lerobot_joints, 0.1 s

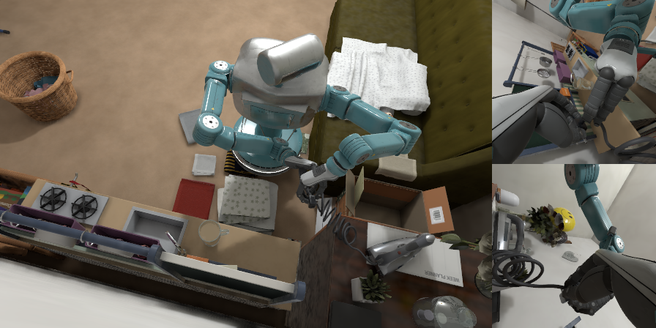R joints 128 -1 -107 107 -27 -76 77, 606 190 906, 95 31 -9, -12 60 79, 2, tips 16 36 126, 22 52 126, 5 55 125. L joints -35 132 95 97 105 -73 -30, 641 188 926, 38 19 -90, -26 96 9, 16, tips 14 -29 124, 21 -60 125, 4 -60 125. Torso joints 7. Camera 1023 14 1798, -46 -6 -89, -23 97 5
{"right_j1.pos": 127.7, "right_j2.pos": -1.4, "right_j3.pos": -107.2, "right_j4.pos": 107.0, "right_j5.pos": -27.2, "right_j6.pos": -75.9, "right_j7.pos": 77.3, "right_grip.pos": 3, "right_thumb_x.pos": 16.5, "right_thumb_y.pos": 36.1, "right_thumb_z.pos": 125.8, "right_index_x.pos": 21.8, "right_index_y.pos": 52.2, "right_index_z.pos": 126.2, "right_middle_x.pos": 4.7, "right_middle_y.pos": 55.1, "right_middle_z.pos": 124.5, "left_j1.pos": -34.6, "left_j2.pos": 131.8, "left_j3.pos": 94.8, "left_j4.pos": 97.5, "left_j5.pos": 104.9, "left_j6.pos": -73.4, "left_j7.pos": -30.0, "left_grip.pos": 17, "left_thumb_x.pos": 13.9, "left_thumb_y.pos": -28.8, "left_thumb_z.pos": 124.1, "left_index_x.pos": 20.8, "left_index_y.pos": -60.0, "left_index_z.pos": 124.6, "left_middle_x.pos": 3.8, "left_middle_y.pos": -59.9, "left_middle_z.pos": 125.1, "t1.pos": 7.4}

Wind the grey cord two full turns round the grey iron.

{"right_j1.pos": 127.7, "right_j2.pos": -1.4, "right_j3.pos": -107.2, "right_j4.pos": 106.9, "right_j5.pos": -27.1, "right_j6.pos": -75.8, "right_j7.pos": 77.3, "right_grip.pos": 0, "right_thumb_x.pos": 19.0, "right_thumb_y.pos": 70.1, "right_thumb_z.pos": 110.8, "right_index_x.pos": 18.7, "right_index_y.pos": 30.1, "right_index_z.pos": 116.5, "right_middle_x.pos": 4.7, "right_middle_y.pos": 48.1, "right_middle_z.pos": 120.5, "left_j1.pos": -34.5, "left_j2.pos": 131.7, "left_j3.pos": 94.8, "left_j4.pos": 97.7, "left_j5.pos": 104.9, "left_j6.pos": -73.4, "left_j7.pos": -29.8, "left_grip.pos": 3, "left_thumb_x.pos": 13.9, "left_thumb_y.pos": -27.8, "left_thumb_z.pos": 124.1, "left_index_x.pos": 19.8, "left_index_y.pos": -60.0, "left_index_z.pos": 124.6, "left_middle_x.pos": 2.8, "left_middle_y.pos": -60.0, "left_middle_z.pos": 125.1, "t1.pos": 7.4}
